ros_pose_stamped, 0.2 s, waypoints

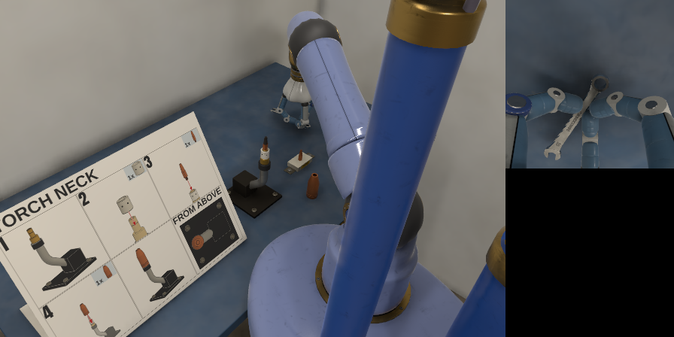R 626 -224 874, -1 0 -100, -34 94 1, 6, tips 0 -17 133, 7 5 132, -7 5 132. Base. Camera -265 391 1619, 67 -36 -65, -46 -89 2
pose: {position: {x: 0.6264, y: -0.2244, z: 0.8743}, orientation: {x: 0.172, y: -0.985, z: -0.002, w: 0.006}}
gripper: {position: 0.0064}
thumb: {thumb_x: 0.0000, thumb_y: -0.0169, thumb_z: 0.1329}
index: {index_x: 0.0070, index_y: 0.0049, index_z: 0.1323}
middle: {middle_x: -0.0068, middle_y: 0.0045, middle_z: 0.1324}
base: {forward: 0.0000, left: 0.0000, turn_left: 0.000}

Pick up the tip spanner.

pose: {position: {x: 0.6175, y: -0.2198, z: 0.8993}, orientation: {x: 0.044, y: -0.999, z: -0.001, w: 0.004}}
gripper: {position: 0.0000}
thumb: {thumb_x: 0.0000, thumb_y: -0.0132, thumb_z: 0.1309}
index: {index_x: 0.0031, index_y: 0.0020, index_z: 0.1293}
middle: {middle_x: -0.0026, middle_y: 0.0018, middle_z: 0.1293}
base: {forward: 0.0001, left: 0.0004, turn_left: 0.000}
